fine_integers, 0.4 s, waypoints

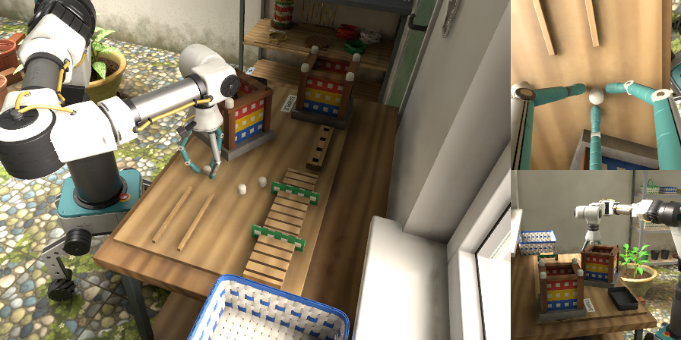R 384 -392 805, 0 0 -100, -33 94 0, 34, tips 0 -24 199, 20 12 200, -20 11 200. Base. Camera 330 -1150 1481, 17 73 -67, 98 -19 5
38413,-39246,80458,-5232,30926,12,3393,0,-2353,19915,2040,1170,19951,-2007,1133,19970,0,0,0

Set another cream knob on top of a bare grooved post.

38409,-39221,80404,-5228,30892,22,2199,0,-1353,19915,1640,970,19951,-1506,833,19970,8,2,0
